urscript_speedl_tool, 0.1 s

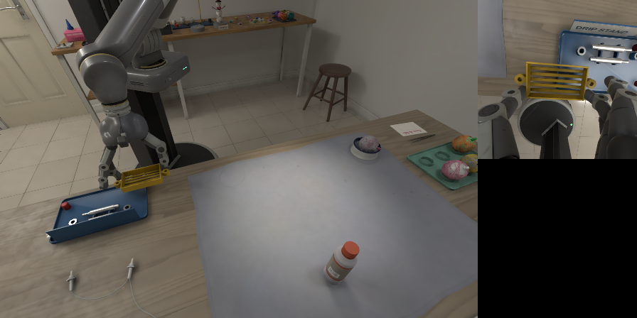R -308 453 453, 2 99 -16, -94 -4 -34, 104, tips 0 -68 176, 30 95 176, 0 60 178, -30 96 176. Base. Camera 1273, -2 68 73, 100 3 0

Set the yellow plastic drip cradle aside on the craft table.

speedl(in_tool([0.008, -0.229, -0.008, -0.01, -0.03, -0.04]), a=5)
rq_move(105)
set_thumb([0.000, 0.000, 0.000])
set_index([0.000, 0.000, 0.000])
set_middle([0.000, 0.000, 0.000])
set_ring([0.000, 0.000, 0.000])
set_base([0.000, 0.000, 0.00])
